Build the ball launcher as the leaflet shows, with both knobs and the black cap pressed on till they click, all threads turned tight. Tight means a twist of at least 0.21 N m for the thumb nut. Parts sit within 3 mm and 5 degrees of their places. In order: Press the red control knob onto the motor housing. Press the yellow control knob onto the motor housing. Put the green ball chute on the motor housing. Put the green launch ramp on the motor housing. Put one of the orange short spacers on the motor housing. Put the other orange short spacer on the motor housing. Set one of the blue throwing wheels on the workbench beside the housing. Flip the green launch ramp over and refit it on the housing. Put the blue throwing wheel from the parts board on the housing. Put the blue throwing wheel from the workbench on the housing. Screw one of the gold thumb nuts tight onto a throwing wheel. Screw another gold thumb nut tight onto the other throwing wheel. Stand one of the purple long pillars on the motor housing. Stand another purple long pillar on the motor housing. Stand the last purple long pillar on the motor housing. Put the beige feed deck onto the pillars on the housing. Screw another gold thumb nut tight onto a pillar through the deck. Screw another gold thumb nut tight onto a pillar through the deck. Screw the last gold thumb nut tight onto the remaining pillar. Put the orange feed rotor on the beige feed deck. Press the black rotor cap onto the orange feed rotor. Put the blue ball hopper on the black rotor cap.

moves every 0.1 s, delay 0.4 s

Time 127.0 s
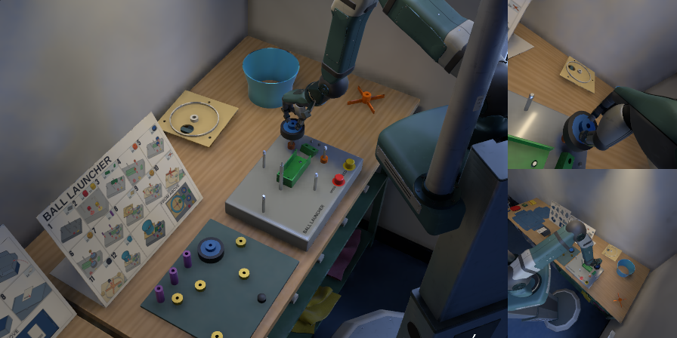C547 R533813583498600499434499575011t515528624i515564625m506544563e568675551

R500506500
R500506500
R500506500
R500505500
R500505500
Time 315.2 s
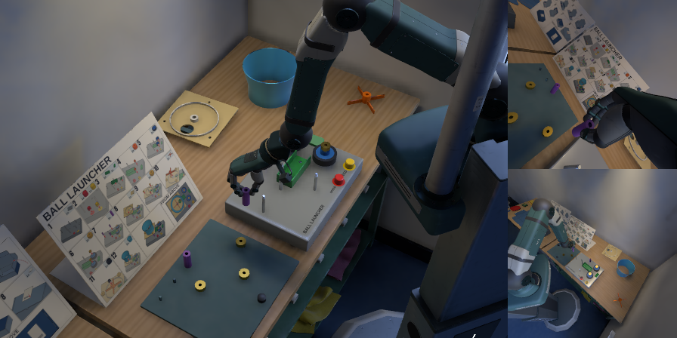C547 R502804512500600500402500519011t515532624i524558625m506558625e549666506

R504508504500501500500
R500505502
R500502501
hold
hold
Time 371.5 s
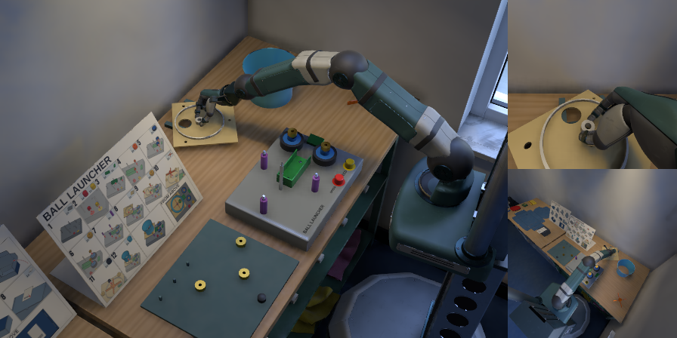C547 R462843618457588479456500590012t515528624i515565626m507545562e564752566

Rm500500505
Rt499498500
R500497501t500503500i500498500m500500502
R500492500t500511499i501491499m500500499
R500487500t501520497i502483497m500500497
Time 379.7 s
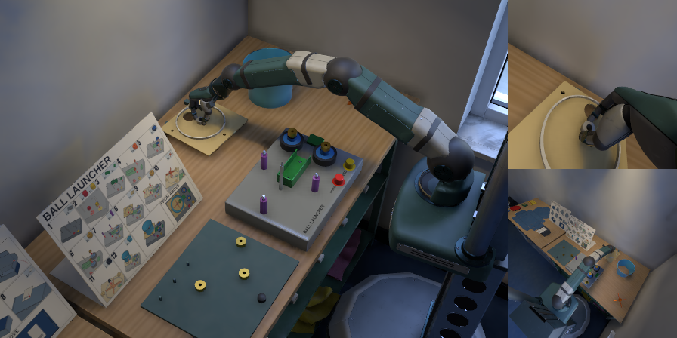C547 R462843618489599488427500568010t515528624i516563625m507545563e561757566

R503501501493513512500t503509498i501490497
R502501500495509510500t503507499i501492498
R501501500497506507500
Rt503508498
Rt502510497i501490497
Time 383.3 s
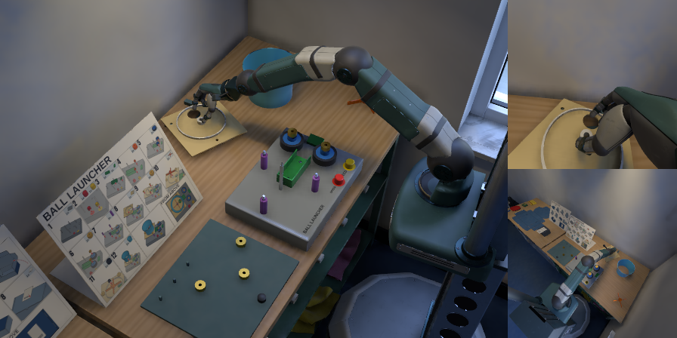C547 R462837618460591486446490584029t515516624i515577625m506543574e566747564

R498499498516483492500
R498499497516483491500
R499499497517483491500
R499499497517483492500
R499500497517484492500
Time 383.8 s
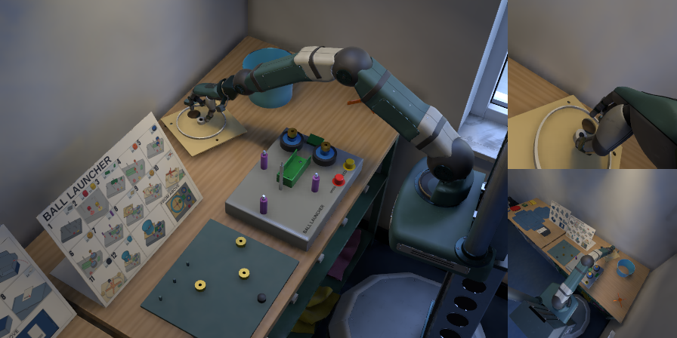C547 R462836618476597504422478559029t515516624i515577625m506543574e565747563

R500500497516484492500
R500500498517484492500
R500500498517484492500
R500500497517484492500
R500500497517484492500
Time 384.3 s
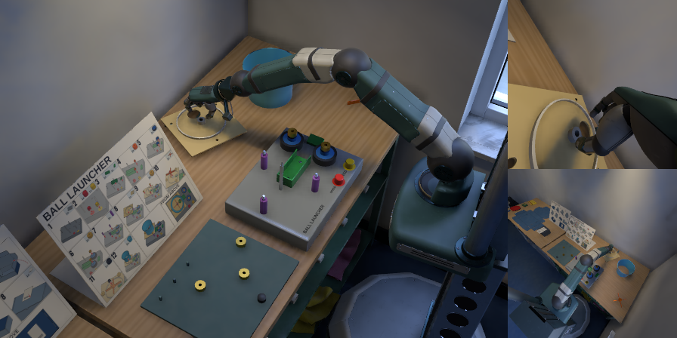C547 R462836617486595528406479526029t515516624i515577625m506543574e564747562

R500500497516485493500
R500500498514487494500
R500498499510491495500
R500498499506494497500
R500501499503497498500
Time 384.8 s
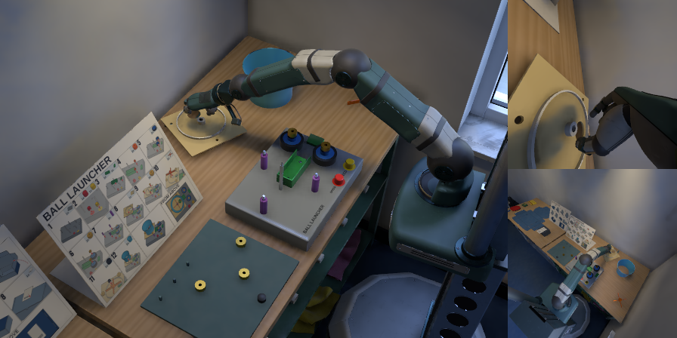C547 R462835617488585552401490493029t515516624i515577625m506543574e564746560

R500506500
R500506500
hold
hold
hold
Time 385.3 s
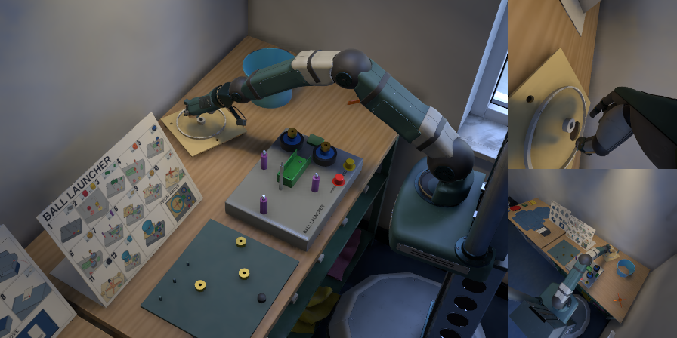C547 R462835617485576563403500477029t515516624i515577625m506543574e564746559

hold
R503507501t500506500i500495500
R505514501
R504517501501500501500i500495500
R502514500t500504500i500495500
R501510500i500495500
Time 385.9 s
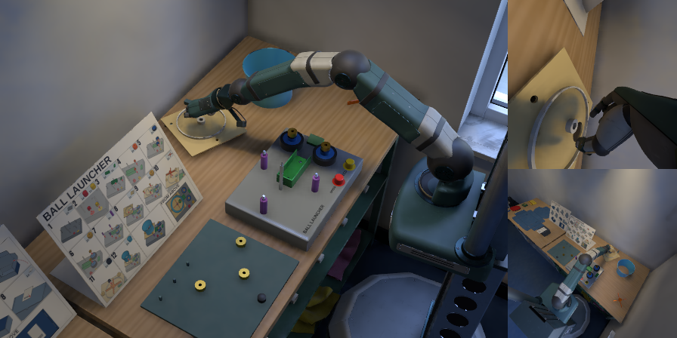C547 R462836617485577563403500477029t515516624i515577625m506543574e563747559

R500506500t500503500i500495500
Rt500503500i500495500
Rt500503500i500495500
Rt500504500i500495500
Ri500495500
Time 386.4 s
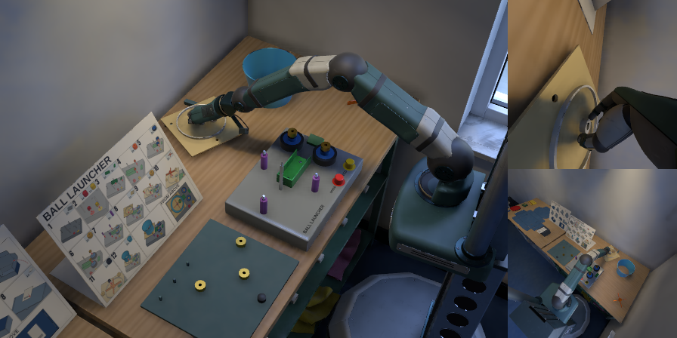C547 R463843617485576563403500477018t515524624i515569625m506543574e562749560

Rt500504500i500500499
R500500500499501500500t500502500i500496499
R500500501496503499500t501508498i502489497m500500498
R500499501493505498500t502515496i503482495m500500497
R499499502489508498500t502517495i503481494m500500497
R499499502486511498500t501511497i501488496m500500497
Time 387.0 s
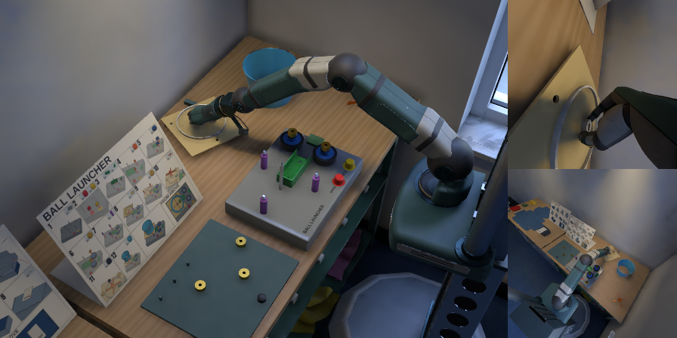C547 R463844617485576563403500477011t515528624i515564626m506543574e562749560

R499499503483514498500t500507498i500493498m500500497
R499499503482516499500t502509498m500500497
R499499504482518500500t503512497i501492498m500500497
R499499504482519501500t504514496i502490497m500500497
R499499504483520502500t504516495i502488496m500500497
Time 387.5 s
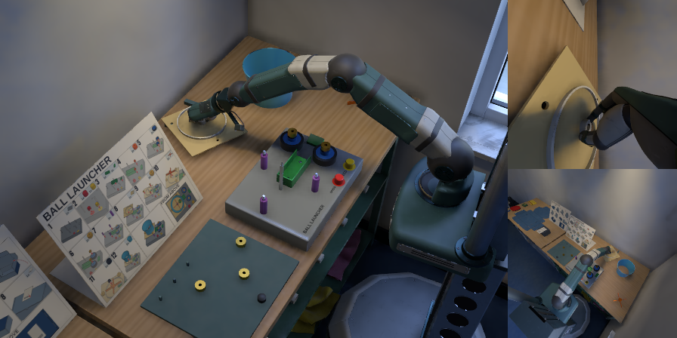C547 R463843617493585553401499488010t515528624i516562625m506544570e562751561

R500500504484520503500t504514496i502490497m500500497
R501500504485521505500t503512497i501492497m500500497
R501500504486521506500t503509498i500494498m500501498
R501500503486521506500
R501500503486521507500i501493498
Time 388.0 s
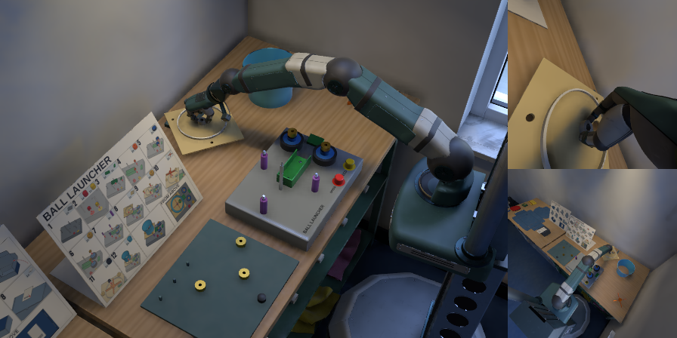C547 R463843617505597524402500520010t514527624i516561625m506544566e560756564

R502500503487521508500
R503500503488521510500t504508498
R503500503489521511500t504510498i501492498
R503500502489521512500t503508498i500494498
R503501502489520513500t504509498i501493498
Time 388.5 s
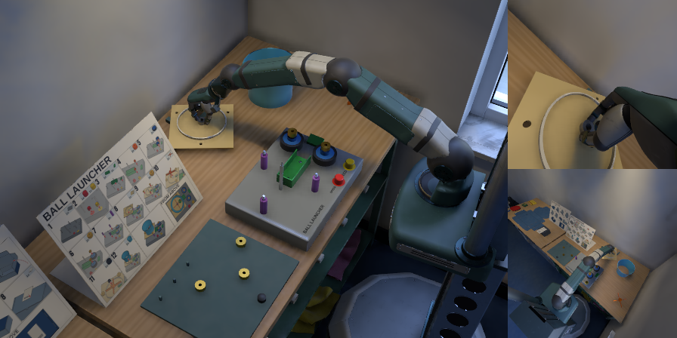C547 R463843618498600497416500554011t514528624i515562625m507545563e561757566

R504501501490519513500t503508498i501493498
R504501501491516513500t502509498i501492498
R503502501493514513500t503511497i501490497
R502501501495511511500t502508498i501493498
R502501500496508508500
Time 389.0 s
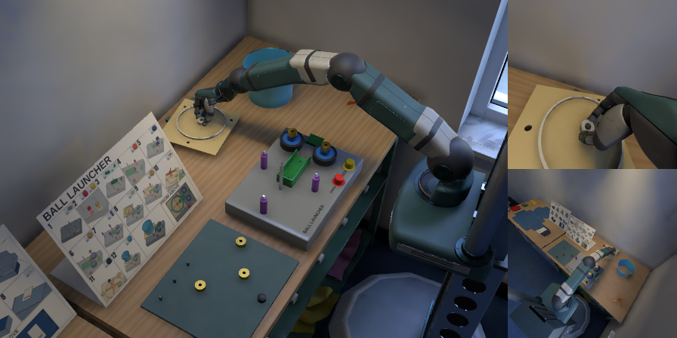C547 R463843618475595482441500581011t515528624i515563625m507545563e563753566

R501501500497505506500t502510498i501491498
R501501500499503504500t502508498i501493498
Rt502510498i501491498
Rt502511497i501489497
R500501500499501500500t502509498i501491498
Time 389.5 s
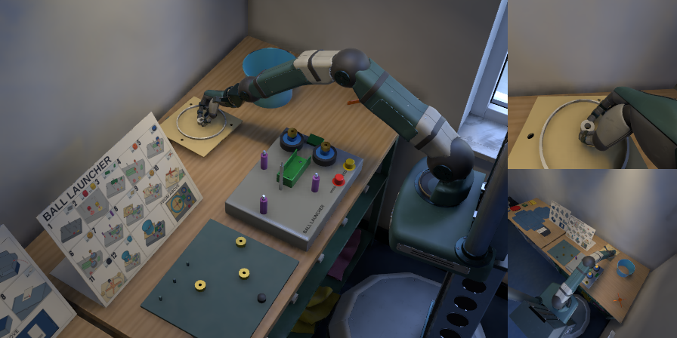C547 R464843618452585479461500592011t516528624i516563625m507545563e565750566

Ri501492498
R500501501500500500500t502510497i501490497
Rt503512497i502488496
Rt502514496i502486496
Rt503517495i503484495
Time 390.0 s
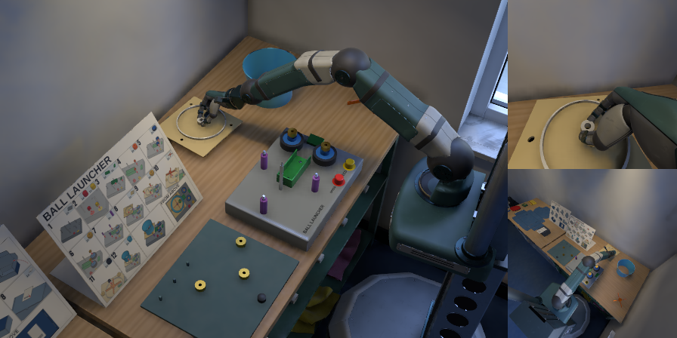C547 R464843618448583479464500593011t515528624i515563625m507545563e565750566

R501501500499502502500t503518495
R501501500498503504500
R501501500497505507500t502518495i502483494
R501501500497506509500
R502502500497505508500
R502502501498504506500
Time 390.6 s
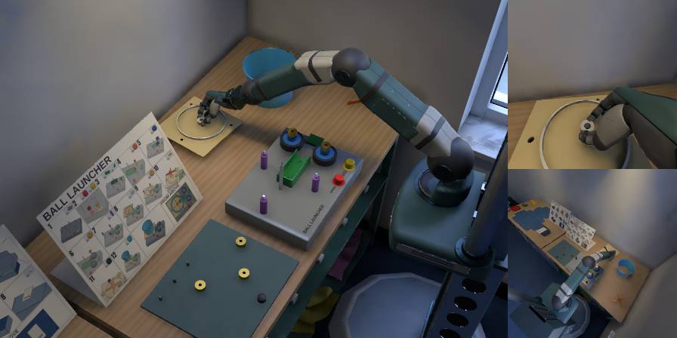C547 R464844618446582480465500594010t516529624i516562626m507545563e565750566

R501501501499503504500
R501501501499502503500
hold
Rt504514496i502486495
R500501501t504516495i502484494
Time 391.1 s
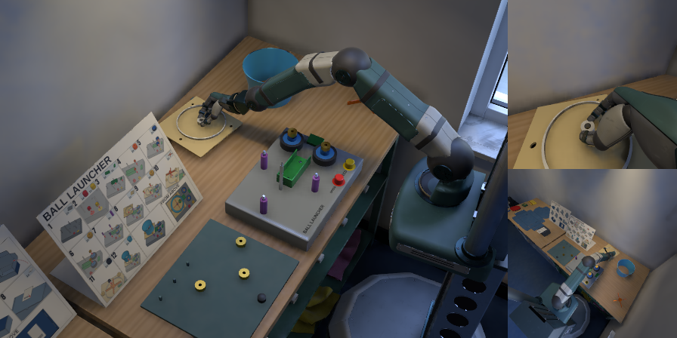C547 R464843618435574481472500596010t515529624i515562625m507545563e565749566

Rt504517495i503483494
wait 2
Rt502509498i501491498
Rt499500500i499500500
Rt499498500i499502500
Rt500496500i500504500
Rt500491500i500510500m500500502
Rt500491500i500511499m500497504
Rt500491500i500510499m500498508
Ri500507499m500499507
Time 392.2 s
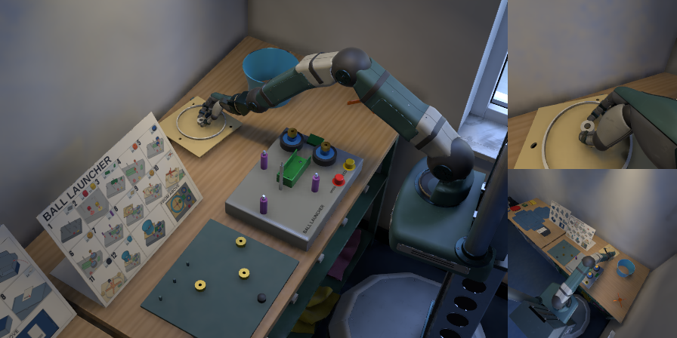C547 R464844618434573481473500596012t515527624i515564626m507545563e565749566

R500495500t499496500i499501500m500501506
R500487500t500504500i500499500m500501504
R500479500t500514498i501489499m500501501
R500477499t501524496i502481497m500500497
R499482499t500502500i500499500m500500501
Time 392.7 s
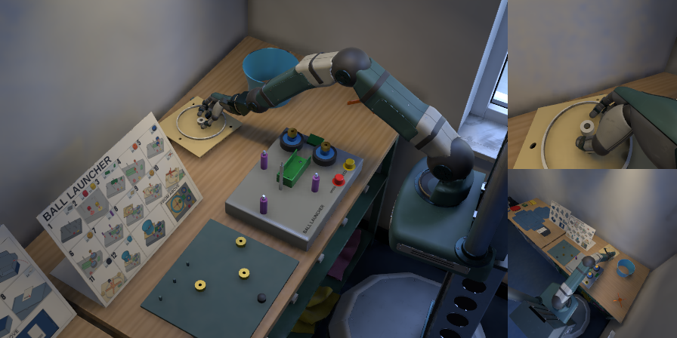C547 R464844618434573481473500596027t516517624i516576625m507542570e565750566

R499490500t499492502i499507502
hold
hold
hold
Rt500498500i500502500m500500501
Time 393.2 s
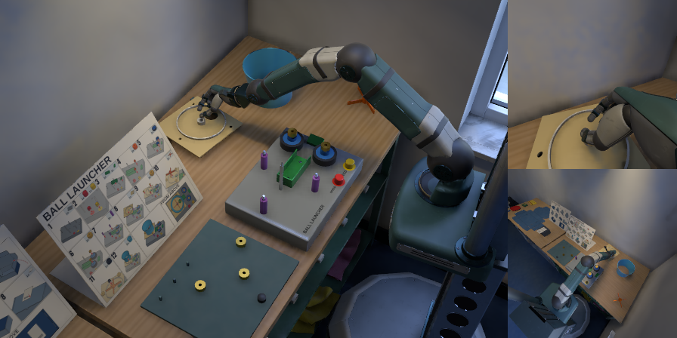C547 R464835618434573481473500596006t516533622i516563623m507543572e567744564

Rt500492501i501510501m499500508
Rt500480501i502517501m498513533
Rt501472499i507526499m499542547
Rt501477498i506522498m499555540
Rt501485497i506511498m502545517
Ri503506498m502527502
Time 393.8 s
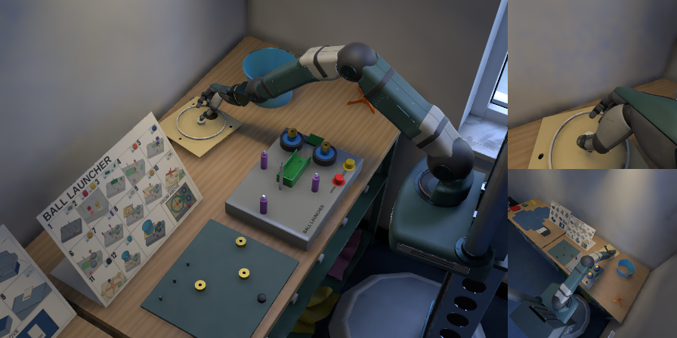C547 R464834618434573481473500596026t514519625i515577626m506543577e568744564

Ri502503499m501513499
hold
hold
hold
hold
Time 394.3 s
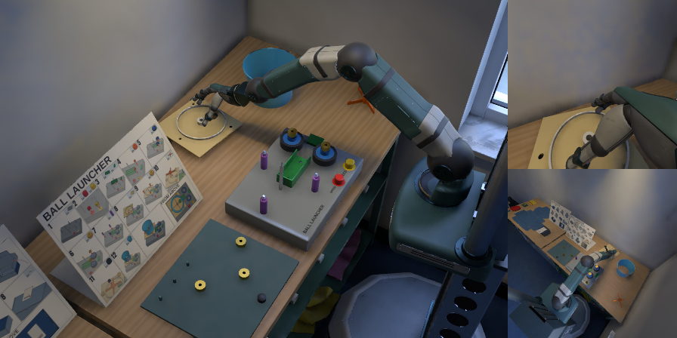C547 R464834618434573481473500596096t515489623i523603625m506600626e568744564

hold
R500500500502498498500t500513502i500490502m500493500
R499499500504495495500t500518502i500484502m500488500
R498499500507492492500t500516501i500485501m500488500
R498499499508490489500t500512500i500490500m500488500
R498499499510488487500t499512500i500490500m500488500
R498498499511486486500t499507500i500490500m500488500
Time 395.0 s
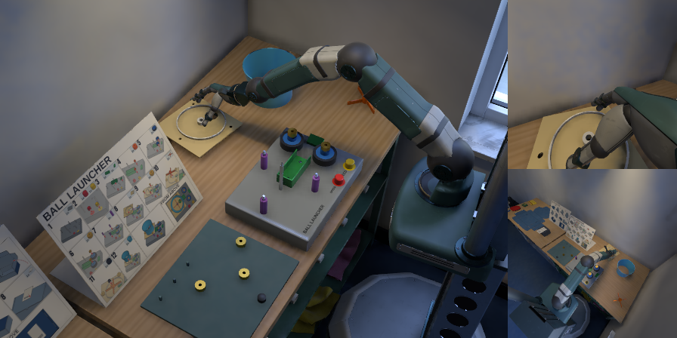C547 R464835618435574481472499596092t516494624i524601625m506603625e568744564

R498498500511484485500t500506500i500491500m500489500
R498498500510484485500t500504500i500501500m500499500
R497499499510484486500t501515498i499497499m500496499
R497499499510483486500t500501500m500498500
R498499499510483486500t501507499i499491499m500492499
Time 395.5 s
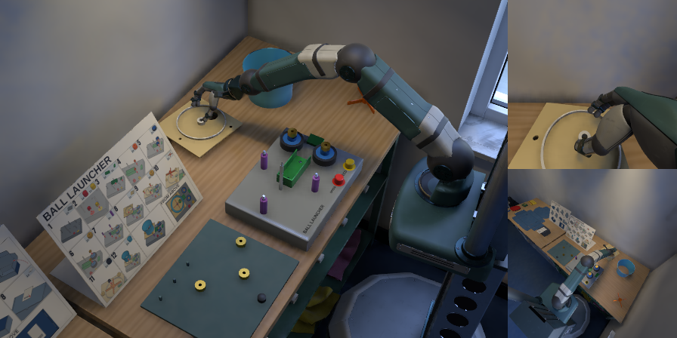C547 R464834618456588484452492587054t515513625i524581626m506583625e567745564

R498499499509483487500t500493500i501500500m500499500
R498499499508484488500t500495500
R498500499507486490500
R499501499505489492500
R499501499504492495500
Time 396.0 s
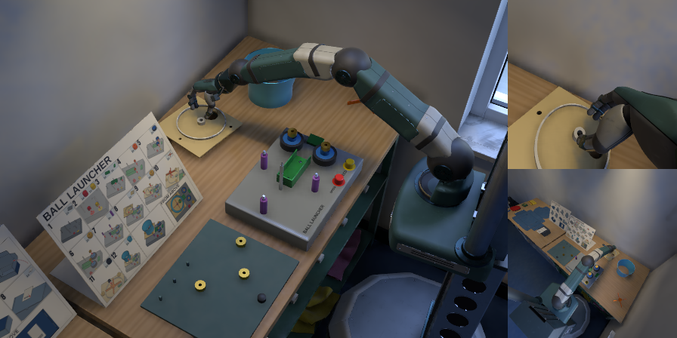C547 R463834618484598492426494567039t515522624i523575625m506576625e565748564

R499504500502496497500
R499506500
R500505500500500500500
hold
hold
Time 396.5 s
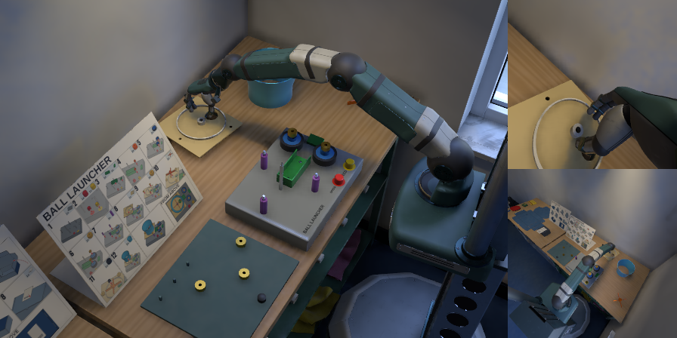C547 R463835618500600500414500551047t515516624i524578625m506578625e562752565

R500500500
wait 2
R499507500t500505500i500495500m500496500
R498513499
R498516499t500505500m500496500
R499513500t500504500i500496500m500496500
R500509500i500496500m500496500
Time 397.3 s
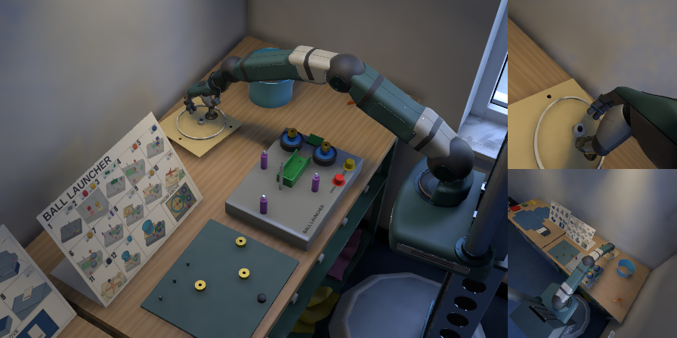C547 R463836618500600500414500550047t515516624i524578625m506578625e562754565

R501506500t500503500i500496500m500496500
Rt500503500i500496500m500496500
R500501500t500503500i500496500m500496500
Rt500503500i500496500m500496500
Rt500503500i500496500m500496500
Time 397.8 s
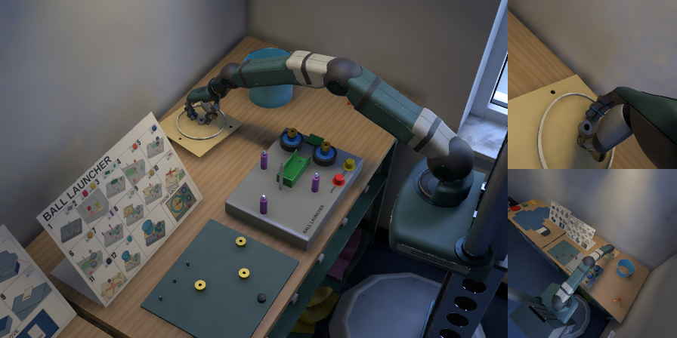C547 R463843618500600500414500550034t515522624i524571625m506571625e561757565

Rt500504500i500496500m500496500
Rt500504500i500496500m500496500
Rt500499500i500496500m501496500
R500500500i499501500m501496500
R501496499t500501500i499499500m500501500
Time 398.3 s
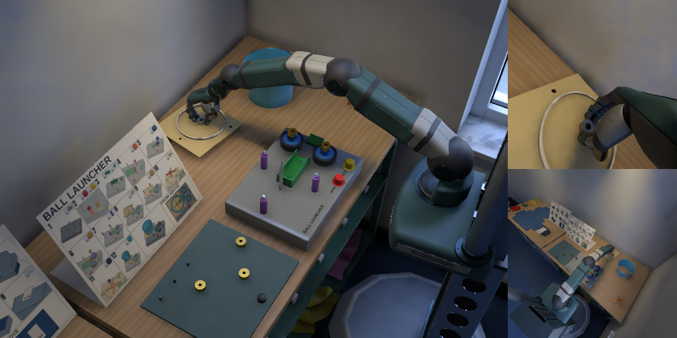C547 R463843618500600500414500550024t515526624i524565625m506565625e560757565

R503490498t500509498i499497499m500499499
R510483495t501515497i499493498m499496498
R517478491t501510497i499494498
R524475486t500504499m500497499
R528473483t500502500i500499500m500498500
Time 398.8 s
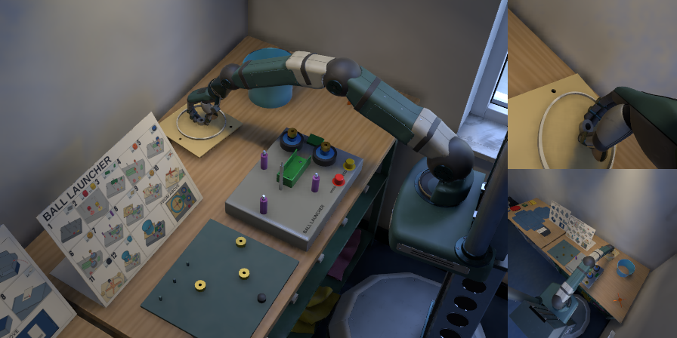C547 R463843618500600500414500550021t515526624i524563625m507561625e561757565

R524478486t499497503i501500502m500499502
R513488492m500498502
Rt499500502i501498501m500497501
R500501500t500504500i500495500m500495500
Rt500506500i500494500m500495500
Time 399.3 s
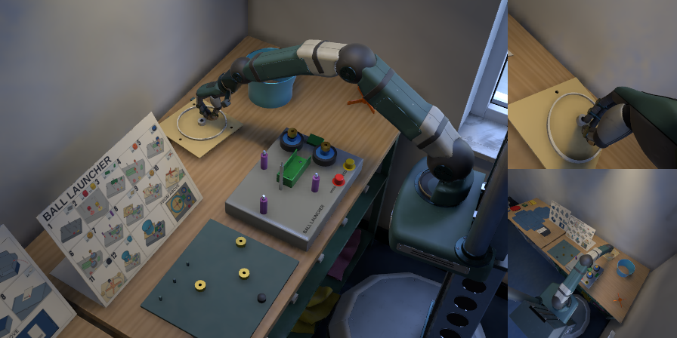C547 R472832612499600500414499550004t516538622i523557624m506557623e568741561

Rt500506500
Rt500503500m501500500
Rt501508497i499495498m500496498
Rt501514494i498492497m499493496
Rt501513495i498493497m499493497
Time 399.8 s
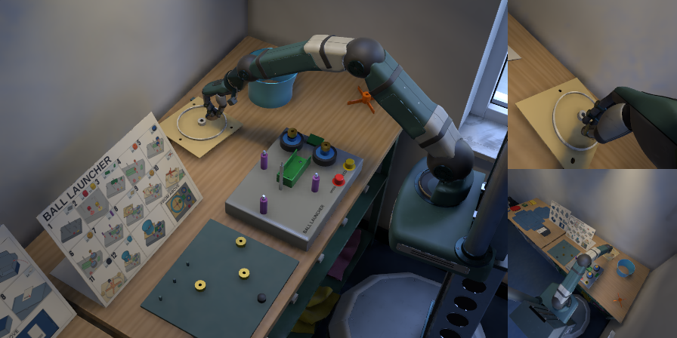C547 R475829610500600500414500550000t515539624i524553626m506552625e571737559

Rt500504499i499497499m500497499
R496500502t501500500i500501500m500501500
R489500506t500489501i501513502m500511501
R481504510t500479501i501522501m501522501
R475509514t500475500i501523500m500525500
R476512514i499516499m500517500
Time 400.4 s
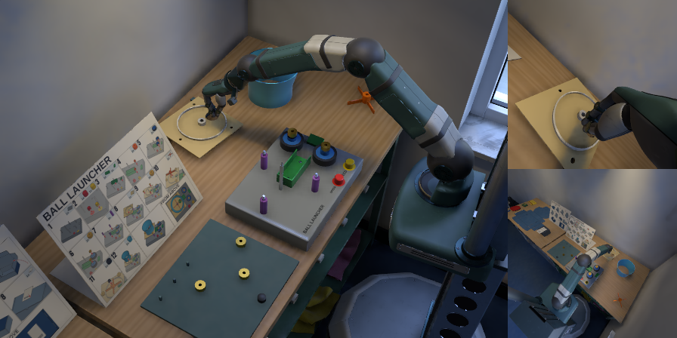C547 R475829610500600500414500550000t515543624i524550625m506550625e571737559

R482513510i499509499m500509499
R490511506m500503500
R496509502
R500506501
hold
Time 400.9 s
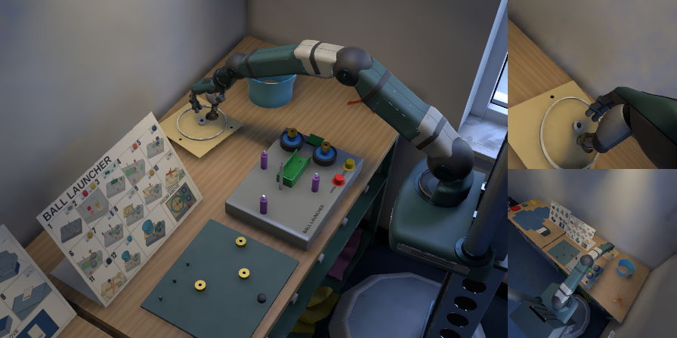C547 R466832616500600500414501550040t515519625i525574626m506575625e564748563

R500500500
hold
hold
hold
R500505500t500506500i500495500m500495500
